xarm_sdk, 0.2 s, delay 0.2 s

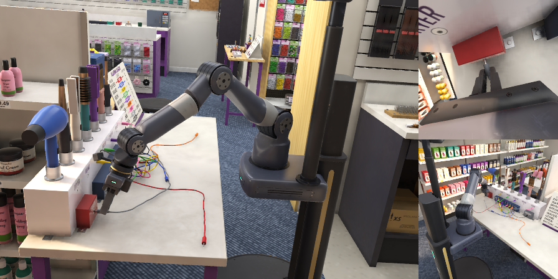R 618 405 41, 33 20 -92, 0 -98 -21, 11. Base. Camera 350 1421 661, -3 -94 -35, -100 0 7
arm.set_servo_cartesian([618.3, 405.4, 40.8, -167.2, -18.9, -3.9])
arm.set_gripper_position(84)
base.move(0.0, 0.0, 0.0)

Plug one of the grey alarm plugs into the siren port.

arm.set_servo_cartesian([637.4, 405.8, 42.3, -167.0, -19.5, -4.0])
arm.set_gripper_position(2)
